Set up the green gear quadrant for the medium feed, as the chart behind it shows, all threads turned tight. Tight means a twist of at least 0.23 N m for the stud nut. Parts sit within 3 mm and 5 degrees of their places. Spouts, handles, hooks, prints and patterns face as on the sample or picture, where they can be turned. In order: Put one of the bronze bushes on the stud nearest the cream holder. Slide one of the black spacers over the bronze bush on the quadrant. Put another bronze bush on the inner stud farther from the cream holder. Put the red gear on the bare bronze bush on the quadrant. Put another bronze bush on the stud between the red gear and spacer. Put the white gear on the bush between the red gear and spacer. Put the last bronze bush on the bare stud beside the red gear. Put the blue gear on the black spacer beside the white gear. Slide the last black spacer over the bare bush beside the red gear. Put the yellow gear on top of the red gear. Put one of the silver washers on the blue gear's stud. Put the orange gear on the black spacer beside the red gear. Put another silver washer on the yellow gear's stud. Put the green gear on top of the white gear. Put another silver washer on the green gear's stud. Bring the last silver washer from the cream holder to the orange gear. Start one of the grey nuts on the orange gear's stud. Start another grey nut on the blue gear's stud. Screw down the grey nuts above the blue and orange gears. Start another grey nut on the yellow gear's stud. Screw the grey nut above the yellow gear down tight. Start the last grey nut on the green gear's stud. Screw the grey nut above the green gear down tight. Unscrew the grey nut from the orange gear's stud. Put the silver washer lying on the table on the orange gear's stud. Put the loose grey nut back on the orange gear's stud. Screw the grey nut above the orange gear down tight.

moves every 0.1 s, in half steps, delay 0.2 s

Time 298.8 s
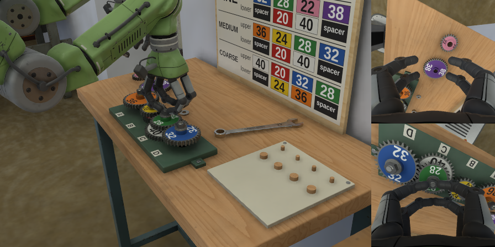C528 R490600456500600500436500577012t518486631i518514631m482506628r482494627e435557406 L458590538500600500565500576055t518535635i518464635m482465635r482535635e397547496

R504500479500626500500t500507496i500487493m500496498r500503498
R499500479500624500500
R495498480499624498500m500497498
R491498482500624500500t500506497
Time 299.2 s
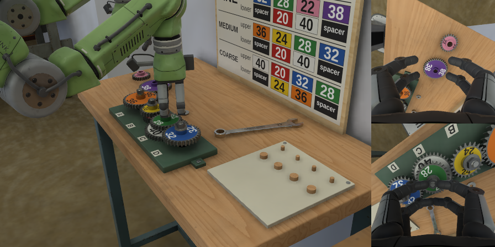C528 R491601453500600500519500598012t519486631i518514631m482506628r482494627e434559405 L458590538500600500565500576055t518535635i518464635m482465635r482535635e397547496

R488500484500624500500
R485500486500624500500r500503499
R482500490500620500500
R483500494500604500500
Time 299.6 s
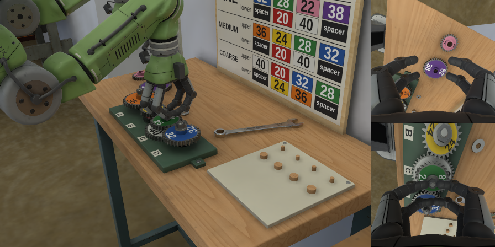C528 R489601450500600500588500548012t519485631i518514631m482506628r482494627e432561402 L458590538500600500565500576055t518535635i518464635m482465635r482535635e397547496

R486498497500580500500
R492498498500546500500
hold
hold
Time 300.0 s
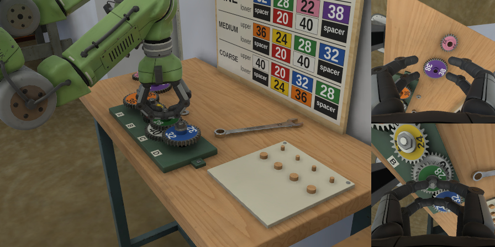C528 R486601449500600500600500492012t519485631i518514631m482506628r482494627e430562401 L458590538500600500565500576055t518535635i518464635m482465635r482535635e397547496

hold
R499500498500496500500t500504498i500493497m500498499r500502499
R499500498500490500500t499500500i500499500m500499500r500501500
R502500499500476500500t500499500i500501500m500501500r500499500
R506500499500458500500t500498500i500502500m500502500r500498500
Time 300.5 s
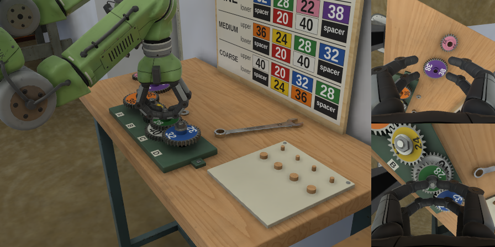C528 R486601449500600500600500493012t519485631i518514631m482506628r482494627e430562401 L458590538500600500565500576055t518535635i518464635m482465635r482535635e397547496

R510500501500424500500t500497500i500502500m500503500r500497500
R514498503500392500500t500497500i500503500m500503500r500497500
R514498508500376500500t500496499i500505499m500508501r500492501
R514498512500374500500t500499500m500508502r500492502
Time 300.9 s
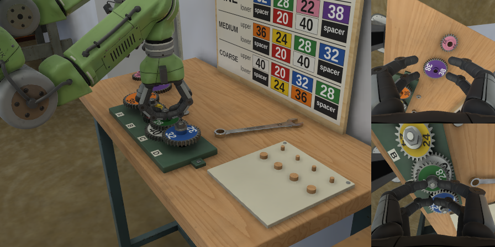C528 R488601449500600500595500533018t519483631i518516632m482509628r482491628e432561402 L458590538500600500565500576055t518535635i518464635m482465635r482535635e397547496

R511498514500374500500i500502499m500507502r500493502
R505498516500374500500t500501500i500499500m500504502r500496502
R500500516500372500500m500503501
R497500518502372499500r500498501
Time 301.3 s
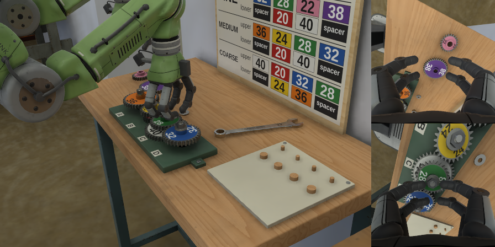C528 R491600452500600500534500594023t519481631i518520631m482516630r482484629e434560405 L458590538500600500565500576055t518535635i518464635m482465635r482535635e397547496

R492498519502372499500
R490498515500374500500
R487498513500374500500
R483498510500374500500
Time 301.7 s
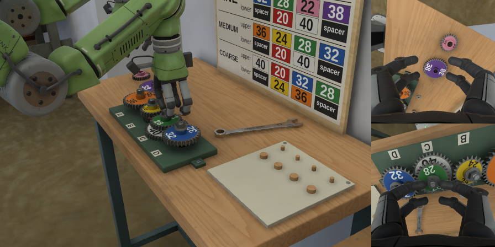C528 R490601456500600500447500585021t519481631i518519631m482519631r482482631e435558406 L458590538500600500565500576055t518535635i518464635m482465635r482535635e397547496

R480498505500374500500
R479498501500374500500
R479500496500374500500
R481500492500374500500
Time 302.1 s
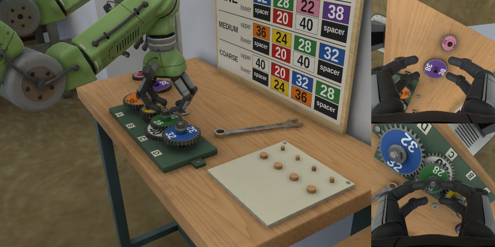C528 R487600458500600500401500512021t519481631i518519631m482519631r482481631e433556405 L458590538500600500565500576055t518535635i518464635m482465635r482535635e397547496

R482498490500374500500
R485498486500374500500
R488500484500372500500
R491500482500372500500
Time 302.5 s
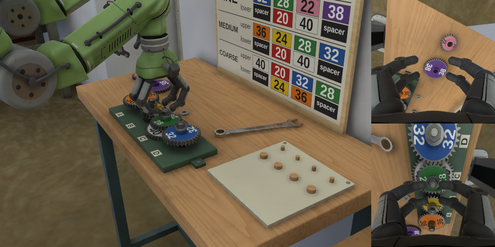C528 R483600457500600499428500430021t519481631i518518631m482519631r482481631e430553402 L458590538500600500565500576055t518535635i518464635m482465635r482535635e397547496

R495500480500374500500
R499500479500376500500
R503500482500386500500
R505498485500404500500
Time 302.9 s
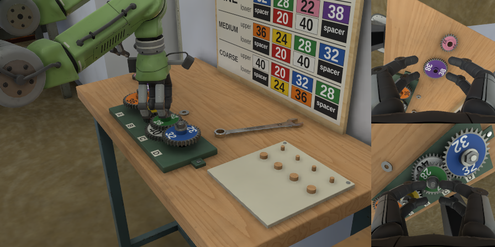C528 R482601453500600500509500400021t519481631i518518631m482519631r482481631e427551399 L458590538500600500565500576055t518535635i518464635m482465635r482535635e397547496

R504498491500442500500
hold
hold
hold
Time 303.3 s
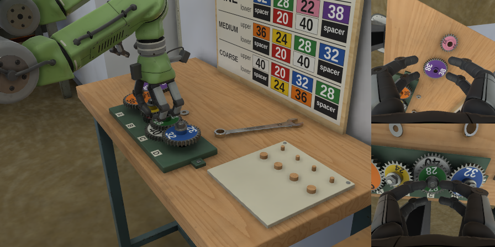C528 R483601451500600500561500421021t519481631i518518631m482519631r482481631e427549399 L458590538500600500565500576055t518535635i518464635m482465635r482535635e397547496

Rt500506500i500495500m500495500r500505500
R497498499500502500500
R497498499500504500500i500494500m500495500r500505500
R497500499500506500500t500498500i500497500m500495500r500505500
R497500499500510500500t500501498i500494497m500496498r500504498
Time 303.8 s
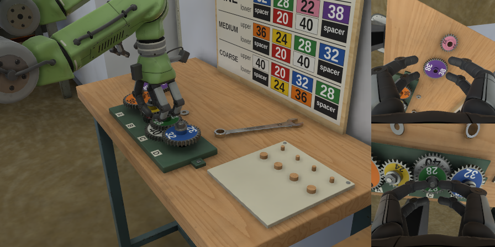C528 R483600451500600500561500420014t519485631i518515631m482515631r482485631e427549399 L458590538500600500565500576055t518535635i518464635m482465635r482535635e397547496

R497500499500518500500t500508494i500485490m500487492r500513492
R495500503500538500500t500515490i500477484m500480485r500520485
R495500508500560500500t500515490i500477484m500482486r500518486
R496498512500584500500t500516491i500477485m500484490r500516490e506504506
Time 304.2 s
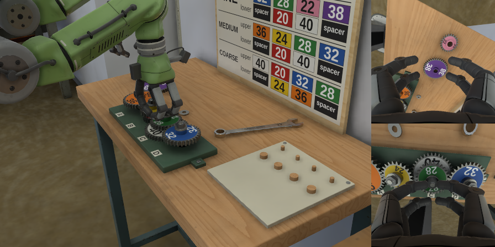C528 R483601451500600500552500415012t519485630i518513630m482507627r482493627e427549399 L458590538500600500565500576055t518535635i518464635m482465635r482535635e397547496

R498498515502602499500i500478486m500486491r500515491e507504508
R500498516502612499500t499514492i500479487m500487493r500514493
R503500517500614500500t499513493i500480488m500488493r500512493
R507500515500614500500t499511493i500482489m500490494r500510494
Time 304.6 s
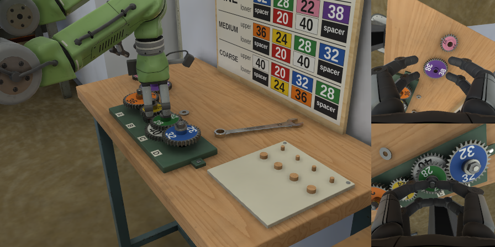C528 R482600454500600500493500400011t519486630i518513631m482506627r482494627e428551400 L458590538500600500565500576055t518535635i518464635m482465635r482535635e397548496

R510500513500614500500t500510494i500483490m500492495r500508495
R511500510500612500500t500508495i500485491m500493496r500506496
R514500508500612500500t500507496i500487493m500495497r500505497
R516500504500614500500i500488493m500496498r500504498
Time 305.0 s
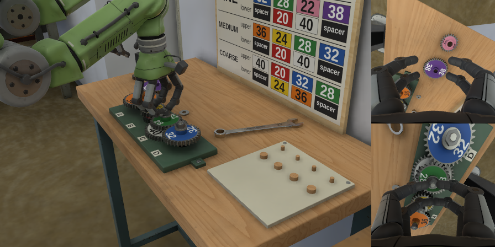C528 R484600457500600500423500436011t518486631i518513631m482507627r482494628e431553403 L458590538500600500565500576055t518535635i518464635m482465635r482535635e397548496

R517500501502614499500t500506497i500488494r500503498
R517500497502612499500i500489494m500497498
R516500495500612500500r500502498
R515500491500614500500
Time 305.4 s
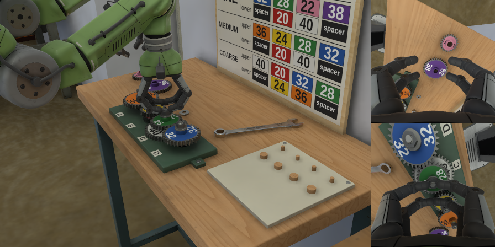C528 R487600458500600500401500511011t518486630i518514631m482507628r482494628e433555405 L458590538500600500565500576055t518535635i518464635m482465635r482535635e397548496

R513500487500614500500m500497499
R512500486500614500500
R509500483500610500500
R505500485500596500500
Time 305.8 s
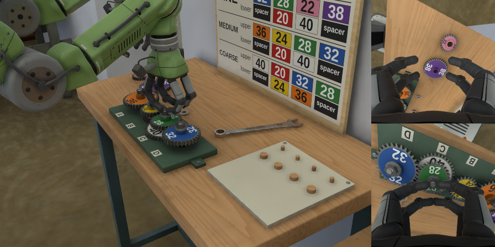C528 R490600456500600500439500579011t518486630i518514631m482506627r482494627e435557406 L458590538500600500565500576055t518535635i518464635m482465635r482535635e397547496

R503500486500576500500
R501500490500544500500
hold
hold
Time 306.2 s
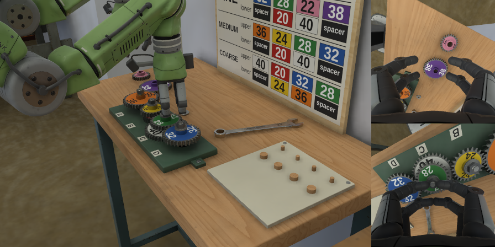C528 R491600454500600500497500600011t518486630i518514631m482506628r482494627e435559405 L458590538500600500565500576055t518535635i518464635m482465635r482535635e397548496

hold
R500500496500516500500t501510494i499483489m500492494r500509495
R500500493500534500500t501515490i499475482m500484488r500516489
R498500489500552500500t500516489i499474480m500483487r500518487
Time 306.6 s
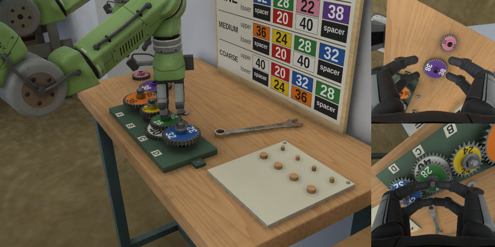C528 R491600453500600500501500600011t518486630i518514631m482506628r482494627e435559405 L458590538500600500565500576055t518535635i518464635m482465635r482535635e397547496

R497500488499562498500t500518489i499472480m500481487r500518488
R496500489500568500500i499472480
R494500490500568500500i499472480
R493500488500568500500i499472479r500518487
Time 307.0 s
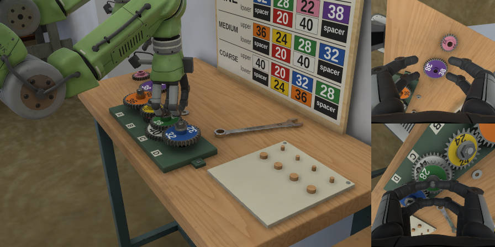C528 R491600452500600500538500592011t519486631i518513631m482506627r482495627e434560404 L458590538500600500565500576055t518535635i518464635m482465635r482535635e397547496

R491500489500568500500
R490500492500564500500
R491500493500556500500
R492502495500546500500
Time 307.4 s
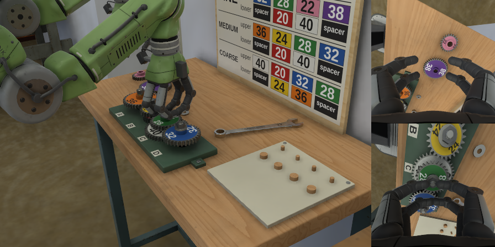C528 R489600450500600500576500565011t519487631i518513632m482506628r482495627e432561403 L458590538500600500565500576055t518535635i518464635m482465635r482535635e397547496

R494502494500538500500
R495502496500530500500
R497502495499522498500
hold
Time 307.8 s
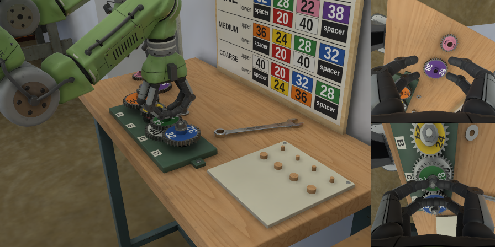C528 R488600450500600501592500539012t519486631i518514632m482506628r482495627e432561402 L458590538500600500565500576055t518535635i518464635m482465635r482535635e397547496

hold
R501504495498502501500
Rt499519487i500470476
hold
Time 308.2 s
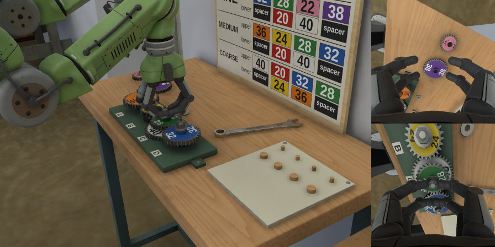C528 R488600450501600500594499533012t519486632i518514633m482506628r482495627e431562402 L458590538500600500565500576055t518535635i518464635m482465635r482535635e397547496

R501500497500500500500
hold
hold
hold
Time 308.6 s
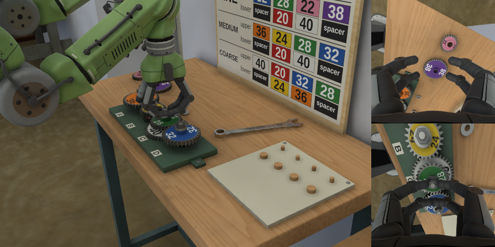C528 R488600450500600500594500533012t519486632i518514633m482506628r482495627e432561402 L458590538500600500565500576055t518535635i518464635m482465635r482535635e397548496

R501502495t500517489i500474481m500484489r500516489
R500504493499502498500t500507496i500488493m500493496r500507496
Rt500499500i500500501m500499500r500501500
R502500492500500500500i500501500m500502500r500498500
R504488488500494500500t500498500i500502500m500503500r500497500
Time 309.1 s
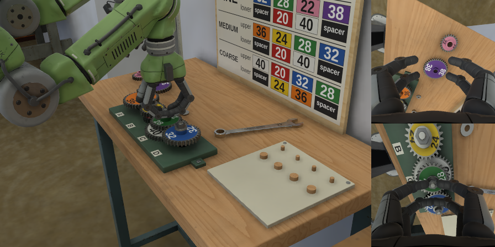C528 R488600450500600500595500532012t519486632i518514633m482506628r482495628e431562402 L458590538500600500565500576055t518535635i518464635m482465635r482535635e397547496

R511474479500484500500t500497500i500503499m500503499r500497499
R525458460500464500500t500496499i500504499m500507500r500493500
R540448434500440500500t500492500i500508499m500513502r500487502
R555454409500416500500t500488500i500512499m500518503r500482503
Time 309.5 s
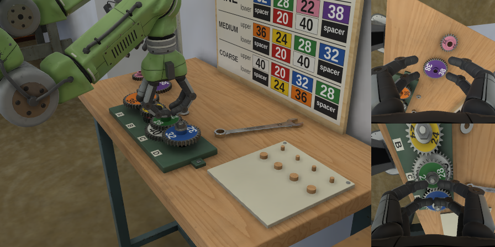C528 R490597447500600501592500539017t519483632i518516632m482509628r482492627e432560402 L459590538500600500565500576055t518535635i518464635m482465635r482535635e397548496

R567468390497402499500t500485502i500516501m500519504r500480504
R574484381497394499500t500487504i500514504m500517506r500483506
R575496380499392498500t500493504
R575502383499392498500i500504502
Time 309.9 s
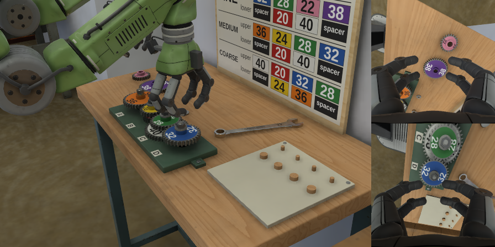C528 R501589427500600500554500584044t519469633i518529632m482527631r482473631e435552399 L458590538500600500565500576055t518535635i518464635m482465635r482535635e397547496

R574502386499394498500
R563502399499406498500
R552502415498422497500
R533502445498450497500
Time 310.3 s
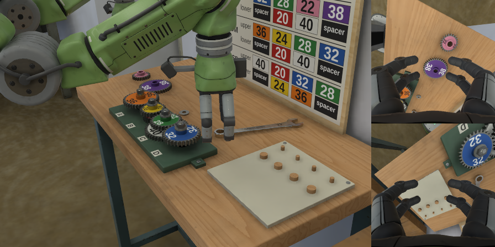C528 R516589404499600501483499599055t519465636i518535635m482535635r482465635e444547396 L458590538500600500565500576055t518535635i518464635m482465635r482535635e397548496

R516500472499474498500
R504500491499490498500
R502498499499496498500
hold
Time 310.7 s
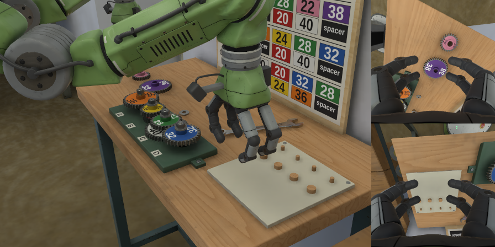C528 R522589394499600501454499589055t519465636i518535635m482535635r482465635e448546394 L458589538500600500565500576055t518535635i518464635m482465635r482535635e397548496

hold
hold
Re488458500
Re488458500
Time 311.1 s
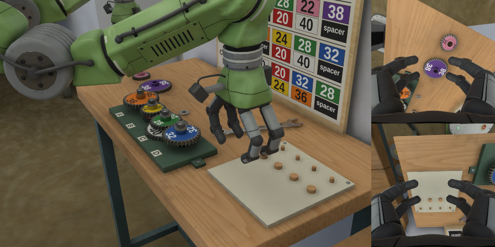C528 R523589394500600500453500588055t519465636i518535635m482535635r482465635e448546394 L458590538500600500565500576055t518535635i518464635m482465635r482535635e397547496

R497500502
hold
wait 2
L498498497500506500500t500493496i500506496m500505496r500494496
L498498489500514500500t500488496i500511496m500511496r500489496
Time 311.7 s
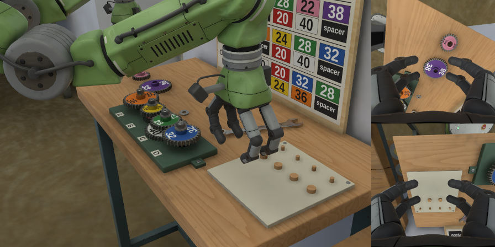C528 R522590394500600500453500588055t519465636i518536635m482535635r482465635e447546394 L458590538500600500565500576055t518535635i518464635m482465635r482535635e397547496

L501498474500536500500t500488496i500512496m500511496r500488496
L504496460500560500500t500494498i500510498m500510498r500491498
L505496446500582500500r500494499
L507496433500598500500t500497500m500504500
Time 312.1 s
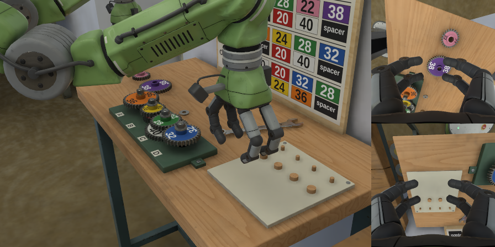C528 R522590394500600500453500588055t519465636i518536635m482535635r482465635e447546394 L459589533500600500581500558032t518523631i518476631m482476631r482524631e396547494

L506498429500606500500i500502500r500498500
L506498429500608500500
L507498430498608501500
L509498429498608501500
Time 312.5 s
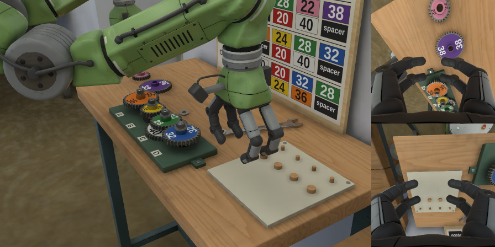C528 R522590394500600500453500588055t519465636i518536635m482535635r482465635e448546394 L461589519500600501599500490026t518521631i518479630m482479631r482521630e392545489

L509502429497608499500
L506506429499608498500
L506510429500608500500
L507512430500606500500
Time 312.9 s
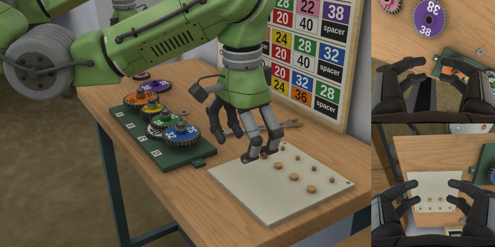C528 R522590394500600500453500588055t519465636i518536635m482535635r482465635e448546394 L463589505500600500564500423025t518520631i518480631m482479631r482521630e389542485

L508514435497600499500
L503516440497592499500
L502514457499568498500
L502514473500544500500
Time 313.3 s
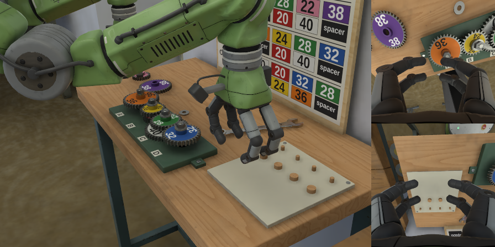C528 R522590394500600500453500588055t519465636i518536635m482535635r482465635e448546394 L464592491500600500498500400025t518520631i518480631m482479631r482521630e388541483

L500514488500522500500
L500512496
L497510499
hold
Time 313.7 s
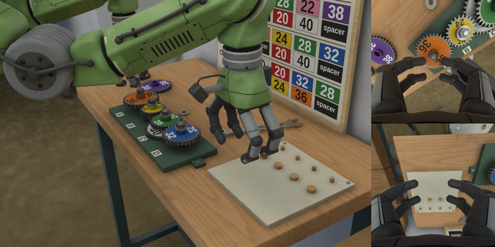C528 R522590394500600500453500588055t519465636i518536635m482535635r482465635e448546394 L465595487500600501477501403025t518520631i518480631m482479631r482521630e388542482

L496502500
hold
hold
hold
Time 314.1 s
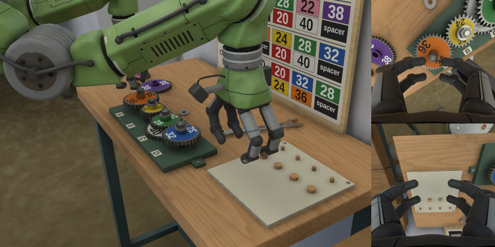C528 R522590394500600500453500588055t519465636i518536635m482535635r482465635e448546394 L464596487500600500478500403025t518520631i518480631m482479631r482521630e388542482

hold
hold
L495498503
L492498502
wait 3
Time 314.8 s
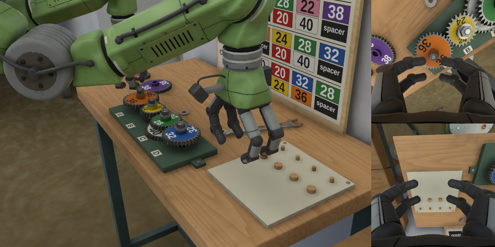C528 R522590394500600500453500588055t519465636i518536635m482535635r482465635e448546394 L464596488500600500478500403025t518520631i518480631m482479631r482521630e387542482

L498504501
L498508501
L497514499
L497516499
L498516501
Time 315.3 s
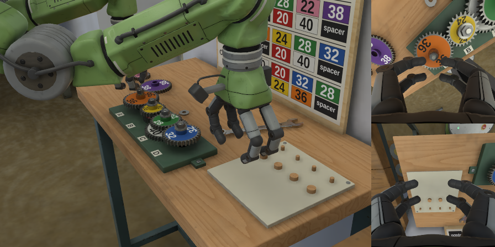C528 R522590394500600500453500588055t519465636i518536635m482535635r482465635e448546394 L464597488500600500478500402025t518520631i518480631m482479631r482521630e387543482

L498512501
L498510501
L497506499
hold
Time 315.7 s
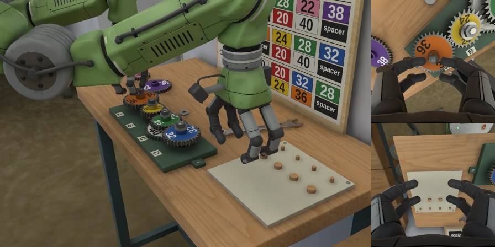C528 R522590394500600500453500588055t519465636i518536635m482535635r482465635e448546394 L464600488500600500478500403025t518520631i518480631m482479631r482521630e387544482

hold
hold
Lt500496500i500505500m500505500r500495500
hold
Li500505500m500505500
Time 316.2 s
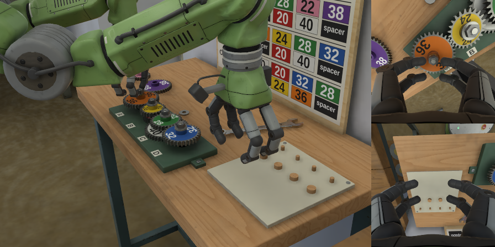C528 R522590394500600500453500588055t519465636i518536635m482535635r482465635e448546394 L464601488500600500478500403024t518520631i518480631m482480631r482520630e387544482

Lt500497500i500505500m500505500r500495500
Lt500497500i500505500m500505500r500495500
L497500499500498500500t500497500i500501500m500505500r500495500
L497500499500496500500t500502499i500499499m500505499r500495500
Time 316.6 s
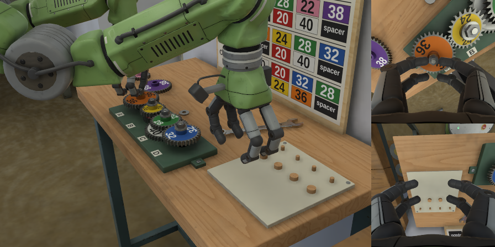C528 R522590394500600500453500588055t519465636i518536635m482535635r482465635e448546394 L464601488500600500478500403014t518516631i518485631m482486631r482514630e387544482

L497500499500494500500t500502499i500499499m500505500r500495500
L497500499500488500500m500505500r500495500
L498500497500480500500m500505500r500495500
L497500495499470498500t500495499i500505498m500504498r500496498
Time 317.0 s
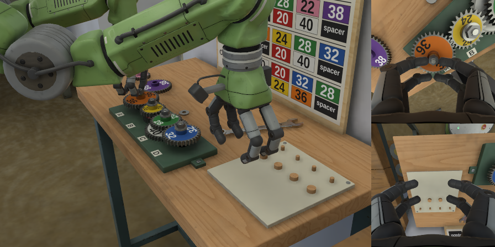C528 R522590394500600500453500588055t519465636i518536635m482535635r482465635e448546394 L464601487500600500483500402017t518517631i518484630m482492631r482508631e387544482

L497498495499460498500t500488495i500515492m500513491r500487491
L497498495500456500500t500483490i500523485m500520483r500480483
L499498494500456500500t500483489i500524483m500522482r500478482
L499500494500460500500t500482488i500526483m500522483r500478483
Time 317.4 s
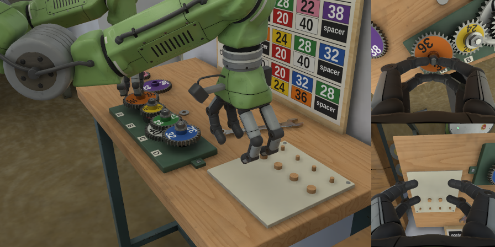C528 R522590394500600500453500588055t519465636i518536635m482535635r482465635e448546394 L464601486500600500508500400013t518515631i518486630m482495629r482505629e387545482

L500500496500464500500r500478484
L499500498500478500500
hold
hold
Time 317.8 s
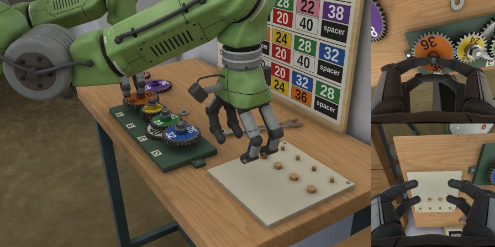C528 R522590394500600500453500588055t519465636i518536635m482535635r482465635e448546394 L464601485500600500531500405013t517515631i518486630m482495629r482505629e387546482

Lt502485490i500520488m500518488r500483488
Lt501495498i500508497m500507497r500493497
L498502501500502500500t500501500i500500501m500500501r500500501
Li500499500m500499500r500501500
L501502502498506501500t499502500i500498500m500498499r500502499
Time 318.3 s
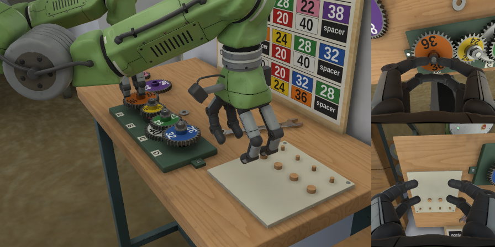C528 R522589394500600500453500588055t519465636i518536635m482535635r482465635e448546394 L463601485500600500531500405014t518515631i518486631m482494630r482505630e387546482

L499502503498510501500t500503500i500497500m500498499r500502499
L498500504500522500500t500506500i500494500m500493500r500507500
L496500505500534500500t501506499i500493499m500490500r500511500
L495500508500550500500t501502499i500496500m500490501r500510501
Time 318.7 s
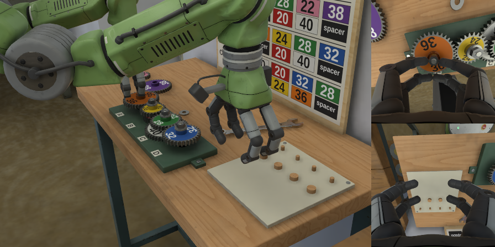C528 R523590394500600500453500588055t519465636i518536635m482535635r482465635e448546394 L464602486500600500523500403021t517519631i518482631m482491630r482509629e387546482

L496502509500558500500t501498500i500501500
L498502508500552500500t501497500
L500502507500540500500
L499502503500522500500
